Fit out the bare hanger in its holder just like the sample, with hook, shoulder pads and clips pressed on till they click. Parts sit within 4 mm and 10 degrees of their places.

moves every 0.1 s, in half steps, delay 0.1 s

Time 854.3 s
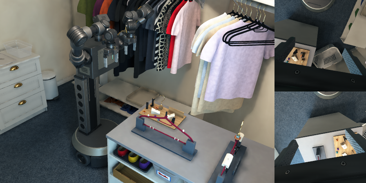C530 R462677653500600500555500584110e415613611 L495678721500600500555500584110e527606779

hold
R500494500 L500494500
R500480500e500482500 L500480500e500482500
R500462500e500464500 L500462500e500464500
R499448502e499450502 L499450502e497450501
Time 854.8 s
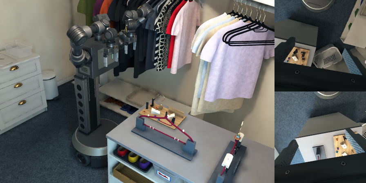C530 R462673653500600500555500584110e415610611 L495674721500600500555500584110e526603779

R499446502e498450504 L499446502e497450503
R500450500e499452502 L500450500e497452501
R500460500e501458498 L500460500e503456497
R500476500e502468495 L500476500e507466494
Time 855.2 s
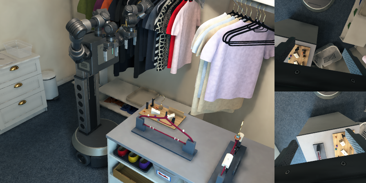C530 R462663653500600500555500584110e415600611 L495664721500600500555500584110e526593779

hold
hold
L500500500
hold
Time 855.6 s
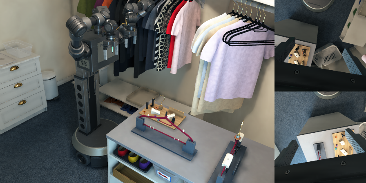C530 R462662653500600500555500584110e415598611 L495663721500600500555500584110e527591778

hold
hold
B500500496
B500500488
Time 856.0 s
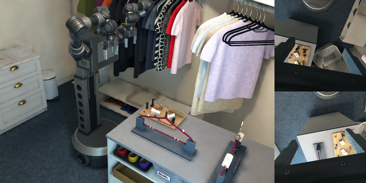C530 R462662653500600500555500583110e414598611 L495663721500600500555500584110e527591778

B500500479
B500500470
R497500497 L497498497 B500500462
B500500454
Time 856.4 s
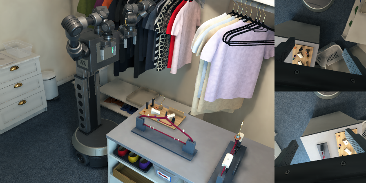C530 R455662649500600500562500579110e404598611 L493663715500600500561500579110e530591769

B500500447
B500500441
R497500501 B500500434
B500500429
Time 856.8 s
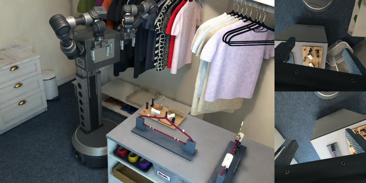C530 R439662644500600500574500567110e383598615 L488663702500600500574500567110e533591750

L498500499 B500500424
B500500421
B500500418
B500500416
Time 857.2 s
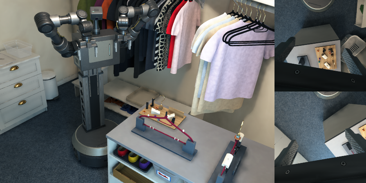C530 R417662642500600500587500549110e355598627 L478663687500600500587500549110e532591723

R499498502 B500500414
B500500415
B500500415
B500500416
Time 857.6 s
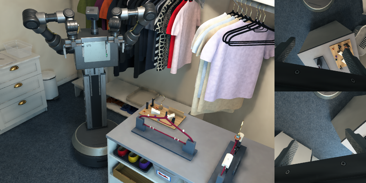C530 R393662645500600500597500525110e329598646 L463663674500600500597500525110e525591695

B500500419
B500500422
B500500428
B500500433
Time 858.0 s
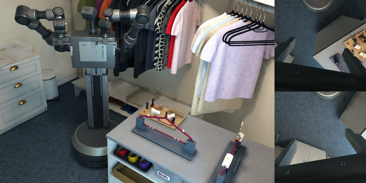C530 R372662654500600500600500503110e311598668 L447663665500600500600500503110e512591672

B500500438
L502500501 B500500445
R503500499 B500500451
B500500459
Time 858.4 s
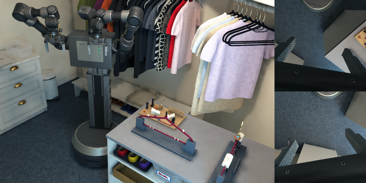C530 R358662662500600500599500486110e300598687 L434663661500600500599500486110e500591657

B500500468
B500500476
B500500485
R503500499 L504500502 B500500493
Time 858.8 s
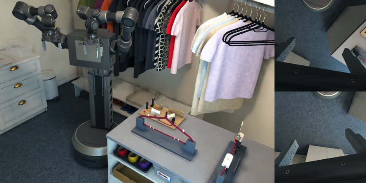C530 R353662667500600500598500478110e297598696 L428663660500600500598500479110e493591651

B506500499
L503500499 B517500502
B530500504
B542500506
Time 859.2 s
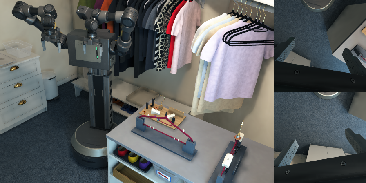C530 R352662662500600499598500479110e296598690 L428663656500600499598500479110e492591645

B552500507
B559500508
B563501508
B566501509
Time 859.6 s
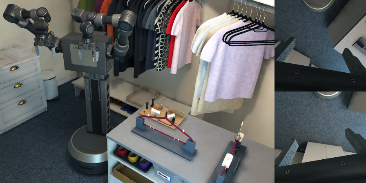C530 R348662636500600500598500481110e292598664 L424663631500600500598500481110e490591623

B565501507
B562500505
B555500505
B546500505
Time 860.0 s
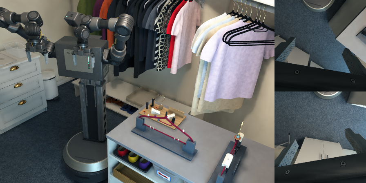C530 R345662608500600500598500482110e288598636 L421663605500600500598500483110e486591599

B534500505
B523500503
hold
hold
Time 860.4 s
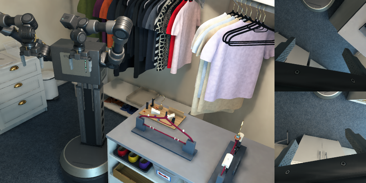C530 R344662597500600500599500483110e287598624 L420663595500600500599500484110e485591590

hold
hold
hold
hold
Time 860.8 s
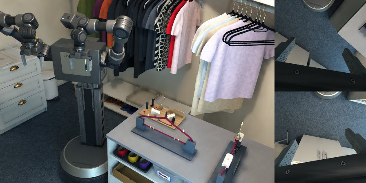C530 R344662599500600500599500483110e287598625 L420663597500600500599500484110e485591590

hold
hold
hold
hold
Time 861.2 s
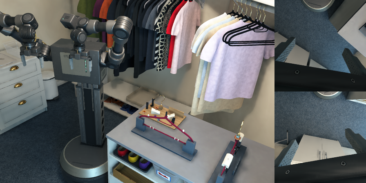C530 R344662599500600500599500483110e287598625 L420663596500600500599500484110e485591590

hold
hold
L500500500
L498498505502502501500
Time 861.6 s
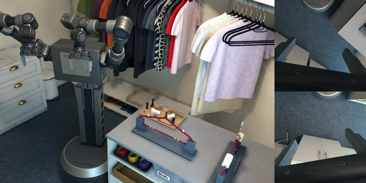C530 R344662599500600500599500483110e287598625 L420663596500600500599500484110e485591590

L498498510504504502500
L496496514503508503500e502508490
L495496515505510504500e502512486
L491494520506512505500e503514484
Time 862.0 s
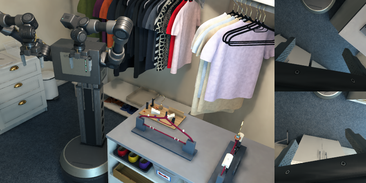C530 R344662599500600500599500483110e287598625 L419663599498600502598502479110e486592588

L491492525508514506500e504516482
L490490531509518509500e505520478
L493488534511520509500e507522475
L494486537510522511500e508526473
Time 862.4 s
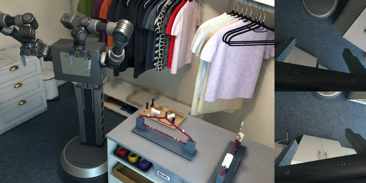C530 R344662599500600500599500483110e287598625 L417661604494599509594509468110e487596585

L496482538512522512500e509530471
L500480539514526513500e510534469
L502476540513528515500e510536467
L505474542512528517500e513540466
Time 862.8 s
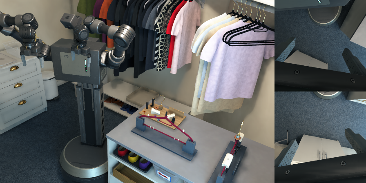C530 R344662599500600500599500483110e287598625 L417657612487597519586520454110e488602579

L512470543513530519500e514546465
L516468542515530520500e516548465
L522464539514532522500e516552465
L528464535512532523500e517556466
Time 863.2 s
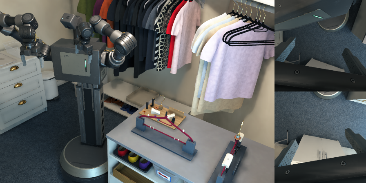C530 R344662599500600500599500483110e287598625 L420650620479593531571536440110e492611572

L535464534510532526500e519562467
L541464530509532528500e521564468
L548466526509532528500e521568468
L553468519508530530500e524572471
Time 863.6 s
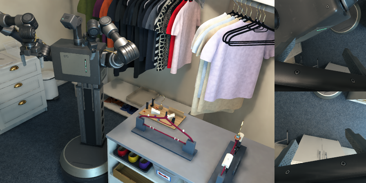C530 R344662599500600500599500483110e287598625 L428643626470586542548552429110e496624566

L559472516508528532500e525578474
L563476511505526533500e525578478
L569480507501526536500e525578483
L571488503499524537500e528582486
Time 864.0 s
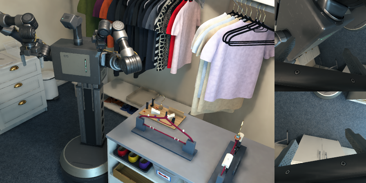C530 R344662599500600500599500483110e287598625 L440638628459576551521562424110e501639562

L573494502499520537500e530586492
L572502500497516536500e528584495
L572510500494514537500e527586499
L573512502491514540500e523586504
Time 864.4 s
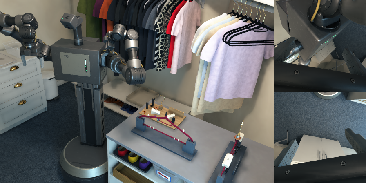C530 R344662599500600500599500483110e287598625 L455638628447565555495562422110e508656561

L575510508487522544500e514586502
L582498517480540555500e482580492
L589484522472562566500e433566474
L587470515468576571500e394538457
